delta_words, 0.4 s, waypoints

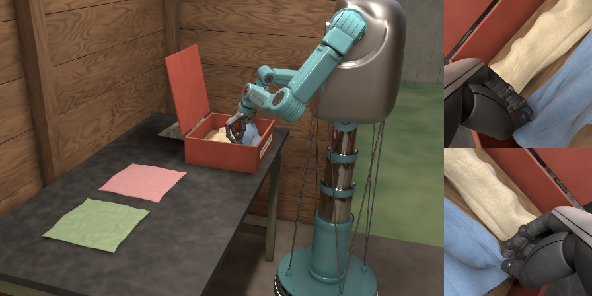R 137 695 1933, 21 98 -6, -95 22 23, 0, tips 20 42 122, 28 52 124, 7 46 123. L 79 709 1739, 20 98 -8, 91 -22 -36, 0, tips 15 -46 121, 21 -50 125, 4 -53 124. Base. Camera 1618, 1 39 92, 100 -1 0

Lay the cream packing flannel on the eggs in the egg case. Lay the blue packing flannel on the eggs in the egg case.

R left 17 down 21 away 6 tipright 1t499525487i491485493m498493496 L left 16 down 16 away 5 tipright 1 open 1t504478488i498523488m501510495 B500500500
